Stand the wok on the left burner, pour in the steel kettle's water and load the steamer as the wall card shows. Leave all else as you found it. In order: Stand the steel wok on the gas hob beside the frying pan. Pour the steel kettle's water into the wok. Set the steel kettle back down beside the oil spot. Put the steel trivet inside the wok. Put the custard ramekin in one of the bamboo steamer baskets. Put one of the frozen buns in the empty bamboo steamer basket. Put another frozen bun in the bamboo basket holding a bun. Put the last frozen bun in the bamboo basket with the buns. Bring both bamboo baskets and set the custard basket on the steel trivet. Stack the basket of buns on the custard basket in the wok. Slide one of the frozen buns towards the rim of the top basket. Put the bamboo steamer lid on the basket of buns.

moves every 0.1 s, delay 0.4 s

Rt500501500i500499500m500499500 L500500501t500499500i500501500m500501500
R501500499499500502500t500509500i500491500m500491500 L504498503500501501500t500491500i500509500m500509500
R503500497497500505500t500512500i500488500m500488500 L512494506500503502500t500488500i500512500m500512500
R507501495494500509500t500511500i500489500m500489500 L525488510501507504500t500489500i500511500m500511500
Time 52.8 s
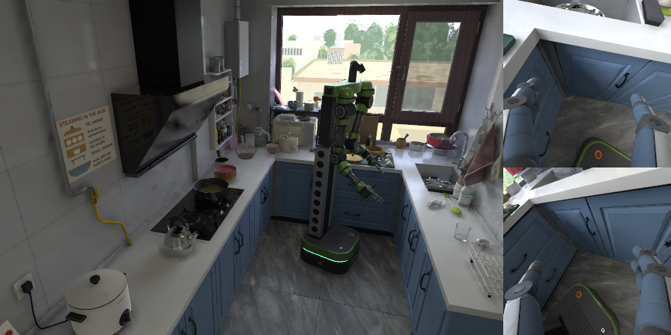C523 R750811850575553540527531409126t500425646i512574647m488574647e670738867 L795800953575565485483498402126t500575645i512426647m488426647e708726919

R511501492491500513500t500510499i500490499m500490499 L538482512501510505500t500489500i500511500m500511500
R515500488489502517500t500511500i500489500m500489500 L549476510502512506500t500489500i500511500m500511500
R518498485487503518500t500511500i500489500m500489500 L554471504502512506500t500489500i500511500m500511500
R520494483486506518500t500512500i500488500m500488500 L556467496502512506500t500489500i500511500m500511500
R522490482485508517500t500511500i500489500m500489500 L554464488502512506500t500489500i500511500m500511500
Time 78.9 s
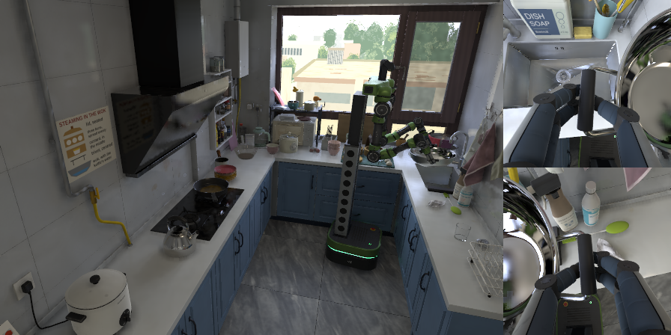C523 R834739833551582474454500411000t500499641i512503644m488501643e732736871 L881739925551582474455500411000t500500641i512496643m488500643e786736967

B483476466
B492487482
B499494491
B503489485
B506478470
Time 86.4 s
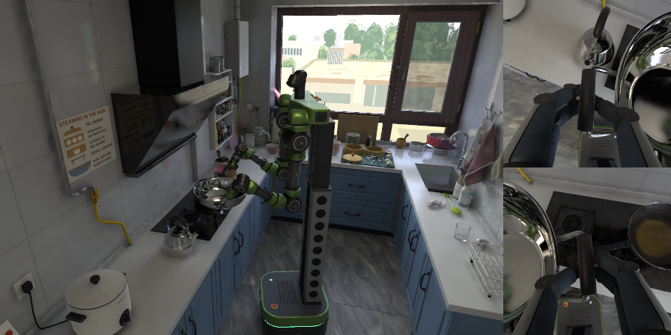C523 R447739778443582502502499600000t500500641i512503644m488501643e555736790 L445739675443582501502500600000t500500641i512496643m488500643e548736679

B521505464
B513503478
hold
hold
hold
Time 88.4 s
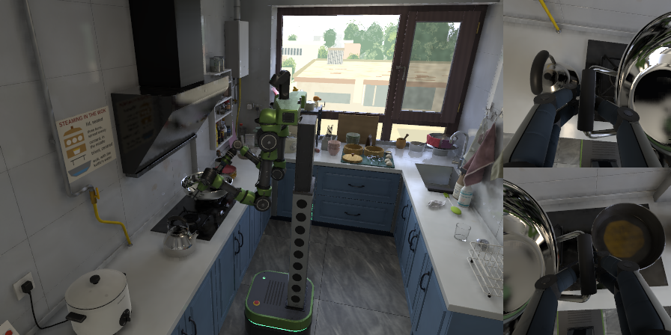C523 R436742801445582516527499596000t500500641i512503644m488501643e545736790 L408742702445582515527500596000t500500641i512496643m488500643e511735682

R468519497499506501500 L447520504500506500500
R469522498500506501500 L449521504500506500500
R474526498500505501500 L458526503500505501500
R481531499500504500500 L468529502501504501500
R489533499 L481532501
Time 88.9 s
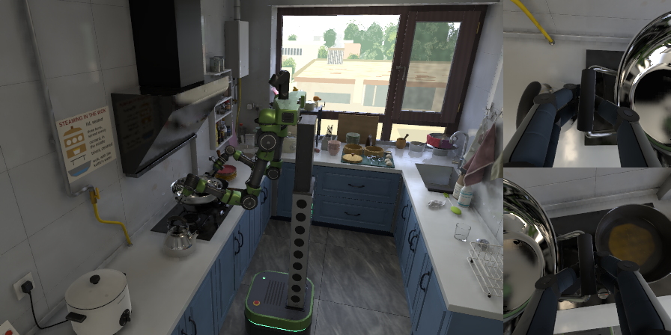C523 R422751800447582520535500594000t500500641i512503644m488501643e538735791 L386751705447583520535500594000t500500641i512496643m488500643e491731681

R496533500 L491531500
R500532500 L498531499500501501500
R502531500i500483491 L500530499
R502529500 L501527499
R502525501 L501523499
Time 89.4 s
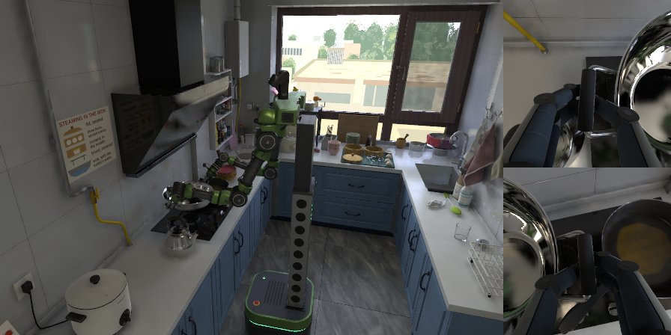C523 R413764800448582523540499592000t500500641i512503644m488501643e534735792 L372765706448582523540499592000t500500641i512496643m488500643e481727681

R501519501 L501518499
R502514501 L501514499
R502511501 L501510499
R502509500 L502507499
R502506501 L502504499
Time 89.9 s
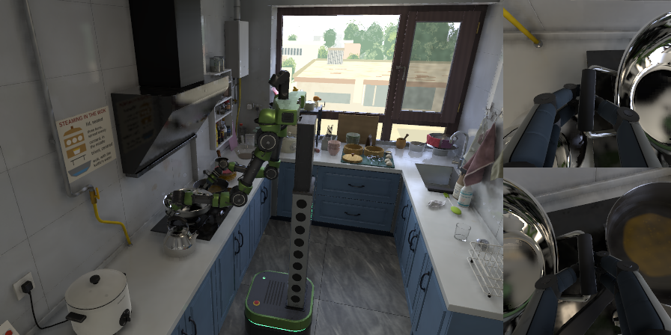C523 R413776800448582523540499592000t500500641i512503644m488501643e535735791 L372776706448582523540500592000t500500641i512496643m488500643e481727681

hold
hold
L501498499
R501499500
hold
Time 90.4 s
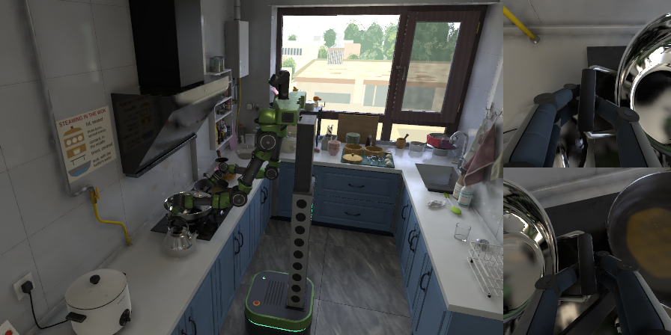C523 R413780800448582523540499592000t500500641i512503644m488501643e536735791 L372780706448582523540500592000t500500641i512496643m488500643e481727681

Rt500517488i500487492m500487492 L501499499t500483489i500511494m500513493
R501498501t500501497i500500498m500501498 L501497499t500499498i500499499m500498499
R501497501t500481503i500516502m500518502 L501496499t500519504i500484503m500481503
R501496501t500475504i500521503m500521503 L501495499t500525504i500479503m500476503
R501495500t500477505i500519503m500521504 L501495500t500525504i500482503
R502496499t500484503m500512502 L502496501t500516502
R501497498t500487503 L502497503t500513502
R500497498t500487502 L502498503t500512502
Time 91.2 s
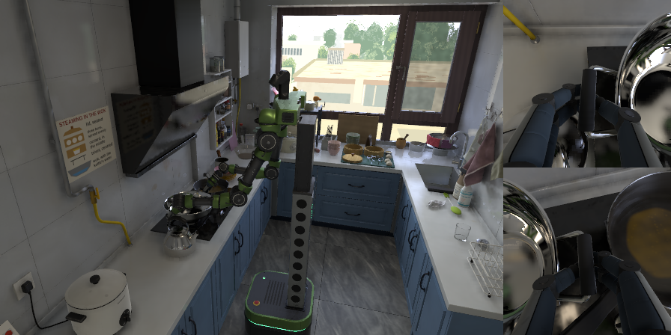C523 R413780800448582523540499592001t500491642i512510644m488509644e535735792 L372780706447582523540500592001t500508643i512489644m488492644e480727681

R500497498t500487502 L502497503t500512502
R500496497t500487501 L503497503t500512502
R502492496t500488501 L506493503t500511502
R506486494t500489501 L509488501t500510501
R513477493 L514479498t500509501
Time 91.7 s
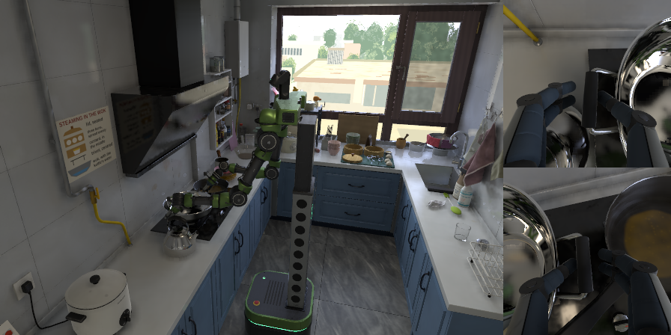C523 R414778801448582523540500592030t500478645i512524646m488525647e535735792 L371778705447582523540500592030t500523644i512475646m488475646e480727681

R519468492 L520469495t500507501
R525462495t500497501 L524461493498499500500t500503501
R529461502t500506500 L526456492494497499500t500495500
R531463513500501500500t500508499 L524457493489494499500t500492499
R533470525500502500500t500507499 L518462496484492499500
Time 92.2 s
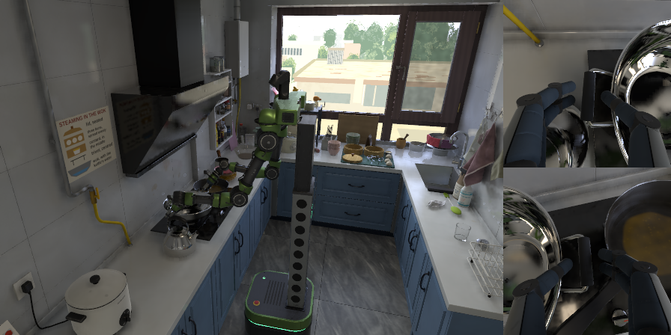C523 R416772799448582523540500592041t500467646i512525646m488525647e538735791 L374773705448582523540500592040t500533646i512475646m488475646e483728681

R533475535 L514469498481490499500
R533479540500502500500t500502500 L511473500480490499500
R534481543500502500500 L510476500479489499500t500499500
R534482543500502500500 L510478500479489499500
R534482543500502500500 L509481499479489499500
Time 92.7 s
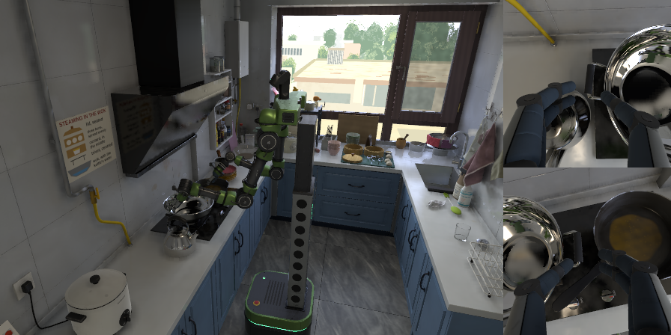C523 R428758803448582524541500591035t500472645i512525646m488525647e546736790 L383756702447584509534512593035t500527646i512475646m488475646e489731683

R534482543500502500500 L509485499479489499500
R533482543500502500500 L508489500479489499500
R533482543501502500500 L508494500478489499500
R530484539501502500500 L507497500478489499500
R525486532 L507501500478489499500
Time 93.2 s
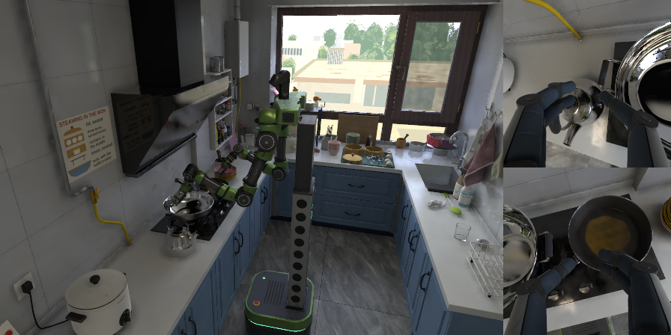C523 R442750820448582524543501590034t500474645i512525646m488525647e551736788 L386747700449582475520539590034t500526645i512475646m488475646e489730688

R518490522500502500500 L507503500479489499500
L507504500479489499500
L506504500479489499500
L506505500479489499500
L506505499479489499500
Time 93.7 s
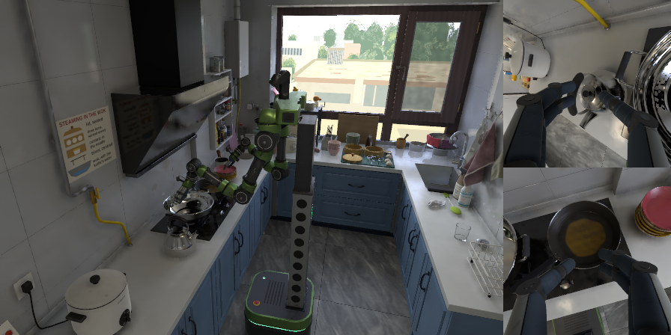C523 R454743836448582526545500589034t500474645i512525646m488525647e550736787 L389745700456570444508565575034t500526645i512475646m488475646e487729694

L506505499480490499500
L506504499482491500500
L505503500486493500500
L503501500491495500500
L502501500495498500500
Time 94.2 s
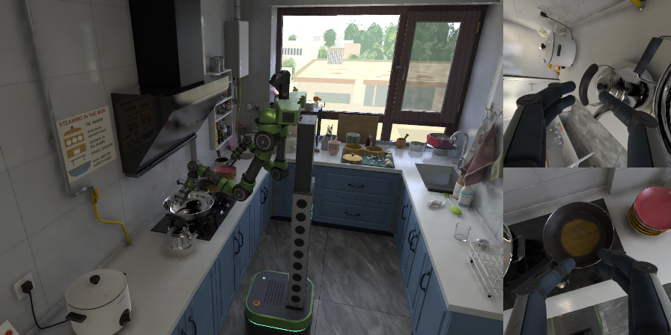C523 R455743838449582526546501589034t500474645i512525646m488525647e549736787 L392747699468549419498585553034t500526645i512475646m488475646e485727700

hold
hold
hold
L501499499
hold
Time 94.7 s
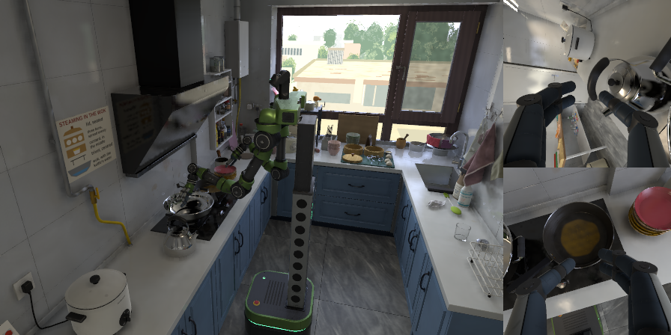C523 R455743838449582526546501589034t500474645i512525646m488525647e549736787 L393748699475535410494593538034t500526645i512475646m488475646e483726703

L501499498
R500499499 L501500497
hold
hold
R501499499
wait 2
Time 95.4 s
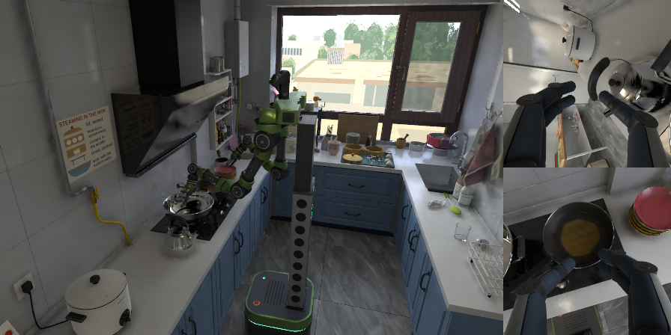C523 R455743838449582526546501589034t500474645i512525646m488525647e549736787 L393748698475535410494593537034t500526645i512475646m488475646e484726702

L499505492500501500500t500506500i500494500m500494500
L496511483500502500500
L494518473500503500500
L492522466500504500500
L491523462500504500500m500499500
L490522461500503500500
L490520462
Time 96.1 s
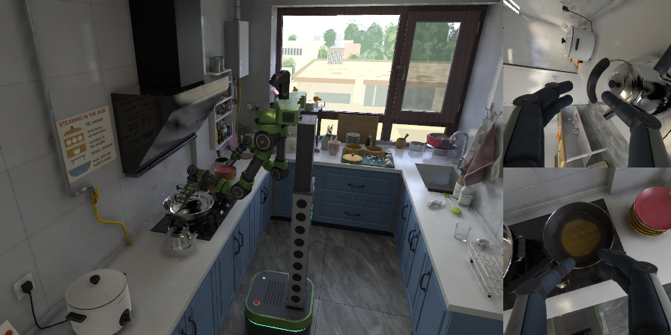C523 R455743838449582526546501589034t500474645i512525646m488525647e549736787 L392751694473535410495593537044t500531646i512470647m488470647e484727700

L489517463
L490513463501501500500
L490510464
L491507465
L492505467
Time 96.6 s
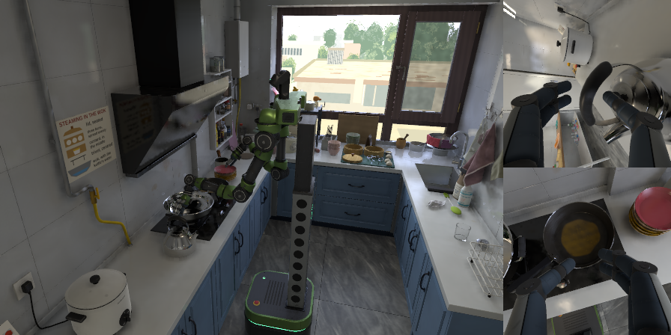C523 R455742838449582526546501589034t500474645i512525646m488525647e549736787 L387760679470535411497593537046t500532646i512469647m488469647e486729694

L493503470
L494503474
L496501482
hold
hold
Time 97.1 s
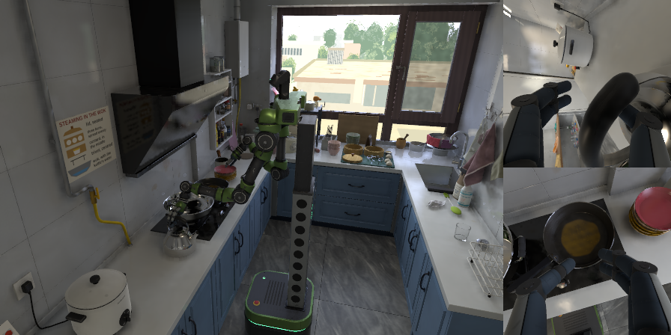C523 R455742838449582526546501589034t500474645i512525646m488525647e549736787 L382764665470536412497592538046t500532646i512469647m488469647e485728690

L501499499
hold
hold
L501499499500500500500t500496501i500501501m500501501
Lt500480503i500507503m500507503
